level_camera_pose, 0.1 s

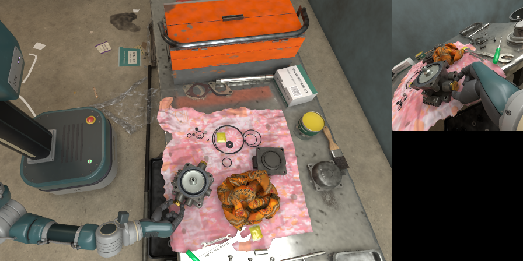R -54 829 102, 44 48 76, 87 0 -50, 12, tips 11 28 124, 19 67 125, 6 45 76, -10 41 68, -21 40 61. Camera 862, 1 91 41, 100 -2 0
R486707275544548576587500450012t500500500i500500500m500500500r500500500l500500500

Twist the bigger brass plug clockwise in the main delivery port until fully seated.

R486707275544548576587500450019t499496500i501503500m500500499l500500499
